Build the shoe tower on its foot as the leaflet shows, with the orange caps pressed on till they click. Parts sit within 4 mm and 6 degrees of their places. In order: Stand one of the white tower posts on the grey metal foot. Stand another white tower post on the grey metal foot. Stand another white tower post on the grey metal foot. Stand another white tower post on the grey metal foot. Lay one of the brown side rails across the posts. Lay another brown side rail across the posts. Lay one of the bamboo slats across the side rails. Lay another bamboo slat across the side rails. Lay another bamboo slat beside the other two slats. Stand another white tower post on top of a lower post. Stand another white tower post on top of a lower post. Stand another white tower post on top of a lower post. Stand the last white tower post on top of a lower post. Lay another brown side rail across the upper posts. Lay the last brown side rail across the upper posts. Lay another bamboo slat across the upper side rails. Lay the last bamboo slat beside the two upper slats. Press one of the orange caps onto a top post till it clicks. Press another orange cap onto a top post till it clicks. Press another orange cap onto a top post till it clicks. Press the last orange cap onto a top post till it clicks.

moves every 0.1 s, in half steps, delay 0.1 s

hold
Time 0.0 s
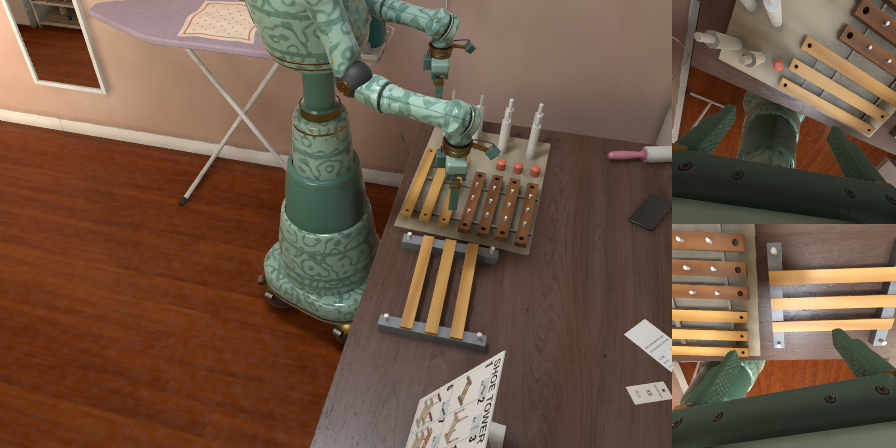C544 R561764550500600499493499400110e502707593 L563763658500600499493499400110e511706709

R500498500 L500498500
Re498508499 Le498508499
L500500500
hold
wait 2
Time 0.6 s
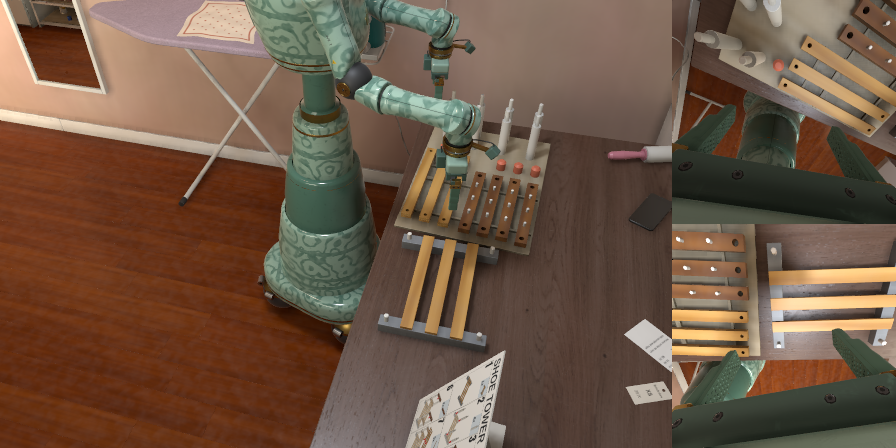C544 R561764550500600499493499400110e502708592 L563763658500600499493499400110e511708709

L522498508500500500460
L548496515500500500460
L570494521500500500460
L581494525501500498475
L584492525
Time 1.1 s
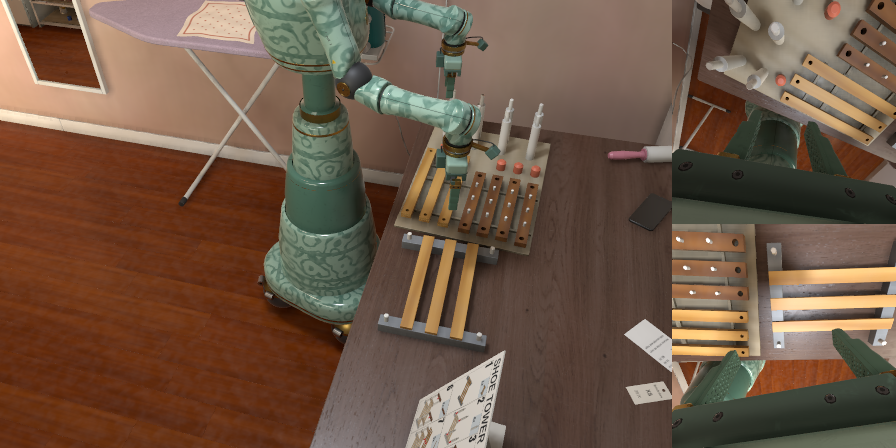C544 R561764550500600499493499400110e502708592 L575763661500600499493499400045e518705709

L581492525
L568492522
L549494516
L528496508
hold
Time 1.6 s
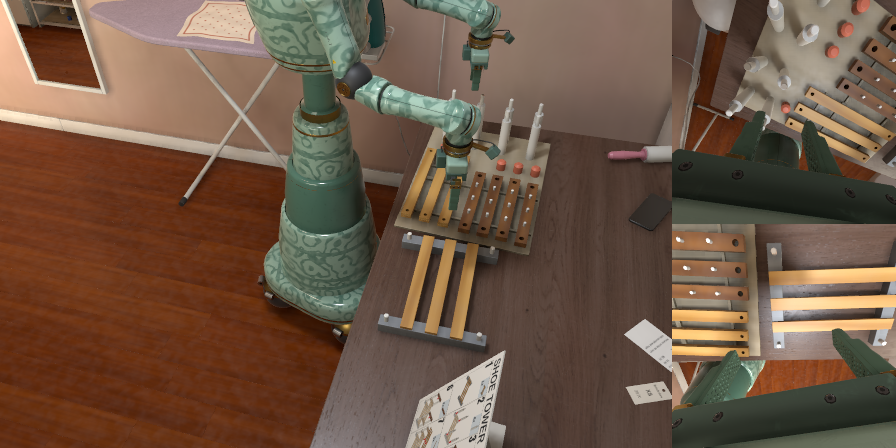C544 R561764550500600499493499400110e502708592 L592761667500600500493500400045e533696708

R497500500
hold
hold
R500498500e500508497 Le502508504
Re498514496
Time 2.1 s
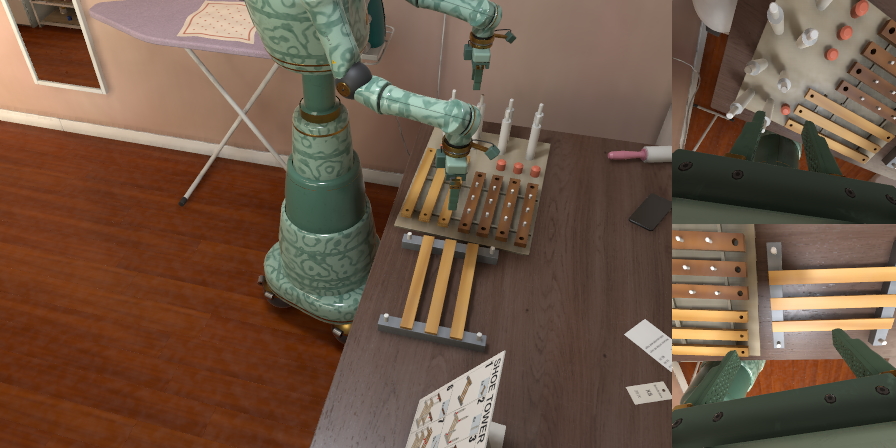C544 R561764550500600499493500400110e501708592 L593761667500600500493500400045e534695708

R500498500e497518495 Le499520502
Re497520492 Le497524500
R500498500e495526490 L500498500e497528500
Re495532488 L500496500e498534499
Re495536485 Le498538499
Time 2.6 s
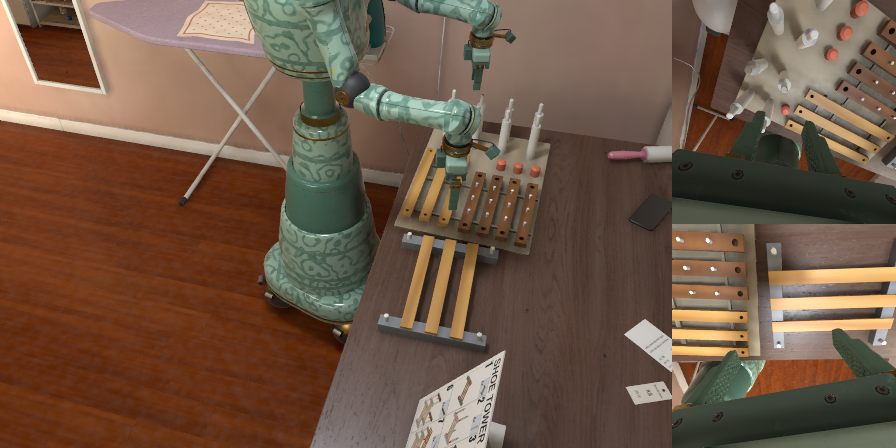C544 R561764550500600499493499400110e501714591 L593761667500600500493500400045e533701708

Re494538482 Le498540496
Re496538478 Le498542493
Re494538473 Le499542492
Re494536471 Le499542489
Re495534469 L498500499e501540487
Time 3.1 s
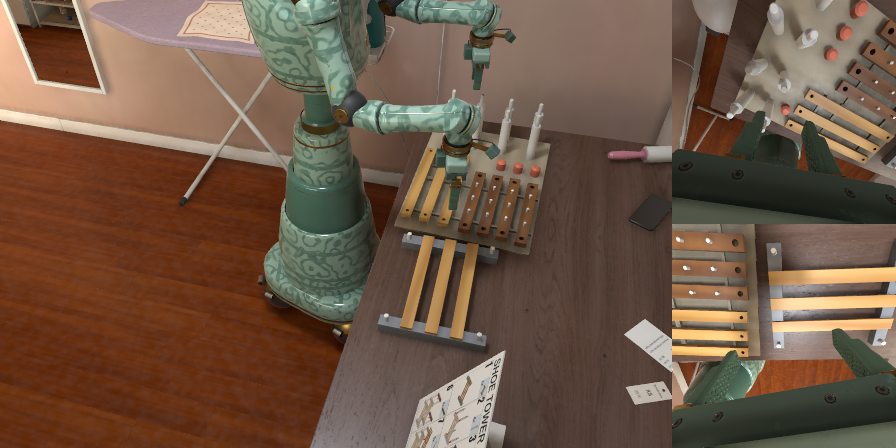C544 R561764550500600499493499400110e499724586 L593761667500600500493500400045e533712707

Re495532466 Le501538487
Re495530464 Le500536484
R500500500e495526466 Le499532483
Re496520470 Le500528484
Re497516476 L500502500e501522487
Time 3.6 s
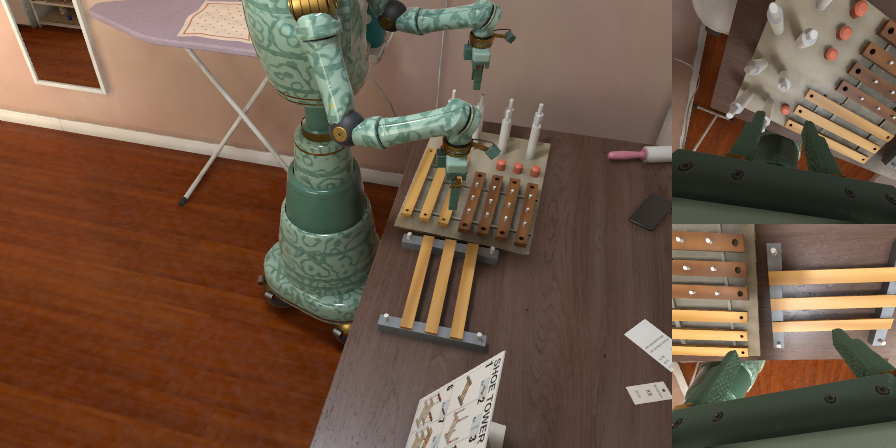C544 R561764550500600499493499400110e497732577 L593761667500600500493500400045e532723704

R500500500e497510482 Le499516489
Re498506487
hold
hold
hold
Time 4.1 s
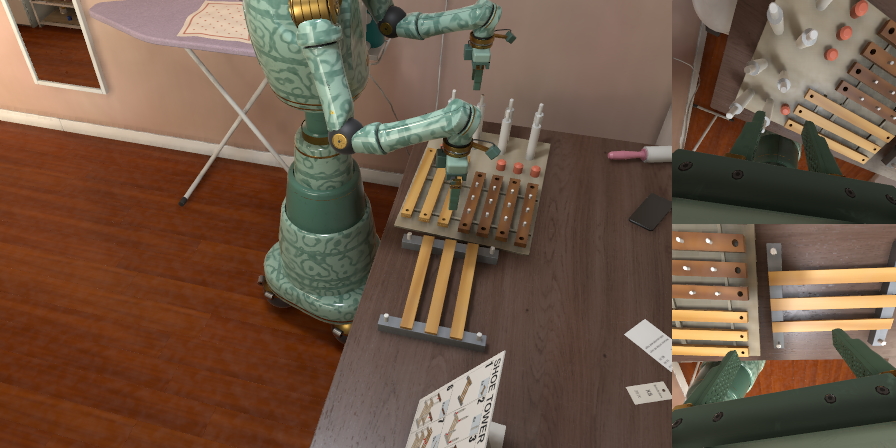C544 R561764550500600499493499400110e497735572 L593761667500600500493500400045e532726701

hold
Le513500522
Le529496549
Le540488564
L502498501e544478568
Le547470565
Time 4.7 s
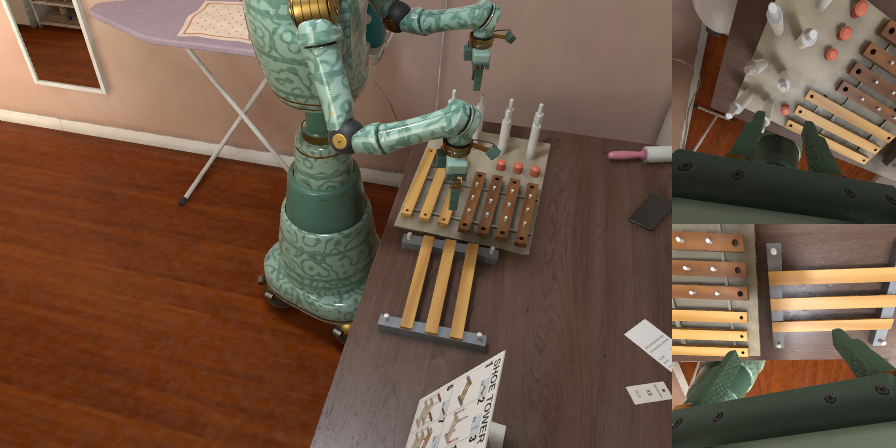C544 R561764550500600500493500400110e497735572 L593761667501600500492500400045e537725710

Le547462562
Le547454556
L499500502e546448551
Le544444544
Le541438535
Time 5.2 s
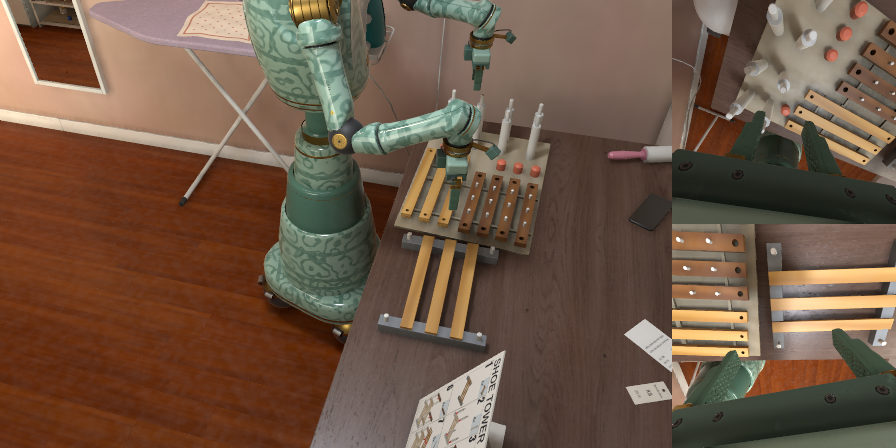C544 R561764550500600499493500400110e497735572 L593761667501600501492501400045e550714725

L500498500e539434528
Le535432520
Le532432515
Le530430505
Le526430501
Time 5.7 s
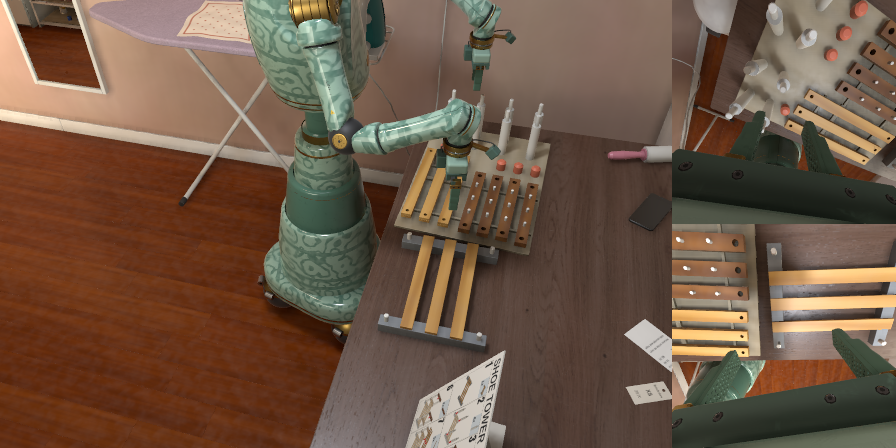C544 R561764550500600499493499400110e497735572 L593761667500600501493501400045e560697731

Le517450496
hold
hold
R496500499 L499502502
R479498497 L506518502
